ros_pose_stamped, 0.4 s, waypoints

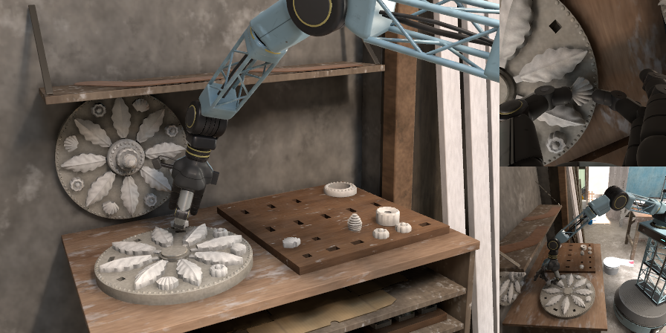R 993 -10 54, 28 16 -95, 63 -77 6, 28, tips 0 -28 158, 30 95 176, 0 24 160, -30 94 176. Base. Camera 36 867 541, 61 -75 -27, -78 -62 -5
pose: {position: {x: 0.9926, y: -0.0099, z: 0.0538}, orientation: {x: -0.928, y: -0.337, z: -0.160, w: 0.026}}
gripper: {position: 0.0278}
thumb: {thumb_x: 0.0000, thumb_y: -0.0276, thumb_z: 0.1583}
index: {index_x: 0.0303, index_y: 0.0951, index_z: 0.1761}
middle: {middle_x: 0.0000, middle_y: 0.0235, middle_z: 0.1604}
ring: {ring_x: -0.0303, ring_y: 0.0943, ring_z: 0.1762}
base: {forward: 0.0000, left: 0.0000, turn_left: 0.000}

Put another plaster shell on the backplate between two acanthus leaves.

pose: {position: {x: 0.9914, y: -0.0098, z: 0.0527}, orientation: {x: -0.928, y: -0.337, z: -0.160, w: 0.026}}
gripper: {position: 0.0130}
thumb: {thumb_x: 0.0000, thumb_y: -0.0221, thumb_z: 0.1558}
index: {index_x: 0.0303, index_y: 0.0948, index_z: 0.1762}
middle: {middle_x: 0.0000, middle_y: 0.0145, middle_z: 0.1568}
base: {forward: 0.0001, left: 0.0000, turn_left: 0.000}
